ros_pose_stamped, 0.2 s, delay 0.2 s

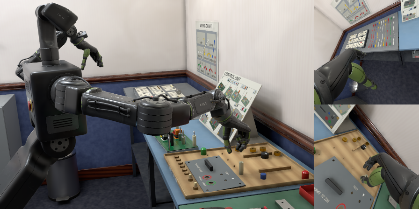R 567 -353 94, -2 -1 -100, 100 3 -2, 27, tips 15 26 124, 23 67 125, 6 68 125, -10 40 66, -21 39 60. L 299 500 322, 0 0 -100, -94 -35 1, 96, tips 15 12 123, 21 -106 124, 4 -106 125, -13 -107 122, -28 -104 102. Base. Camera -176 -1339 579, 40 88 -25, 90 -42 -5
right_pose: {position: {x: 0.5672, y: -0.3535, z: 0.0939}, orientation: {x: -0.697, y: -0.717, z: 0.008, w: 0.003}}
right_gripper: {position: 0.0268}
right_thumb: {thumb_x: 0.0149, thumb_y: 0.0258, thumb_z: 0.1242}
right_index: {index_x: 0.0235, index_y: 0.0675, index_z: 0.1253}
right_middle: {middle_x: 0.0063, middle_y: 0.0676, middle_z: 0.1249}
right_ring: {ring_x: -0.0097, ring_y: 0.0399, ring_z: 0.0659}
right_little: {little_x: -0.0214, little_y: 0.0388, little_z: 0.0595}
left_pose: {position: {x: 0.2995, y: 0.5001, z: 0.3216}, orientation: {x: 0.820, y: -0.572, z: -0.001, w: 0.002}}
left_gripper: {position: 0.0960}
left_thumb: {thumb_x: 0.0151, thumb_y: 0.0120, thumb_z: 0.1231}
left_index: {index_x: 0.0211, index_y: -0.1057, index_z: 0.1242}
left_middle: {middle_x: 0.0040, middle_y: -0.1062, middle_z: 0.1253}
left_ring: {ring_x: -0.0125, ring_y: -0.1069, ring_z: 0.1215}
left_little: {little_x: -0.0281, little_y: -0.1044, little_z: 0.1022}
base: {forward: 0.0000, left: 0.0000, turn_left: 0.000}

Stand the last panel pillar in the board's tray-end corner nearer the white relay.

right_pose: {position: {x: 0.5629, y: -0.3679, z: 0.0796}, orientation: {x: -0.707, y: -0.708, z: 0.011, w: 0.001}}
right_gripper: {position: 0.0269}
right_thumb: {thumb_x: 0.0151, thumb_y: 0.0259, thumb_z: 0.1242}
right_middle: {middle_x: 0.0063, middle_y: 0.0677, middle_z: 0.1249}
right_ring: {ring_x: -0.0098, ring_y: 0.0398, ring_z: 0.0660}
right_little: {little_x: -0.0208, little_y: 0.0389, little_z: 0.0590}
left_pose: {position: {x: 0.2995, y: 0.5002, z: 0.3215}, orientation: {x: 0.820, y: -0.572, z: -0.001, w: 0.003}}
base: {forward: 0.0002, left: 0.0001, turn_left: 0.000}
